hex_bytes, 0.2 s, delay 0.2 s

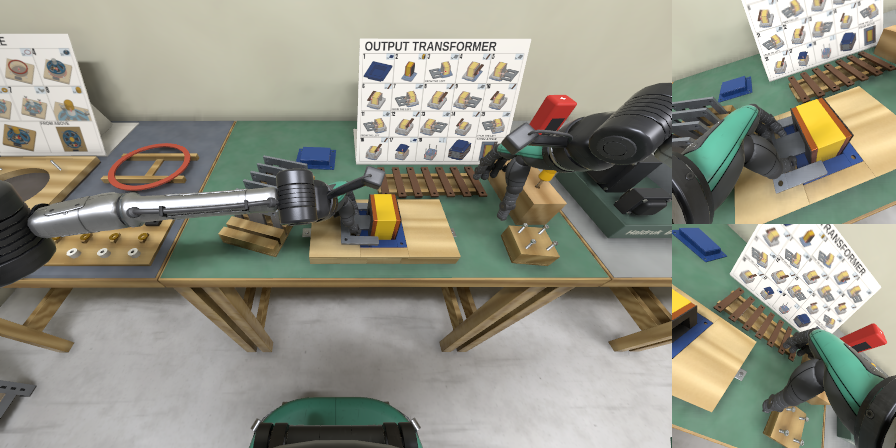R 295 326 347, 0 100 1, -2 -1 100, 90, tips 15 -6 125, 21 99 125, 4 99 126, -12 100 122, -27 97 106. L 43 406 343, 42 91 0, 1 0 -100, 20, tips 14 -23 125, 15 -71 125, 6 -45 63, -10 -43 56, -22 -42 51. Base. Head 0 42. Camera 449, 0 77 64, 100 0 0

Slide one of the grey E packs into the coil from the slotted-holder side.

8008008008008008000E380080080080080080080080080080080080080080080083380081C800800800F35800800800800800800800800800800800800800800800800800800800800
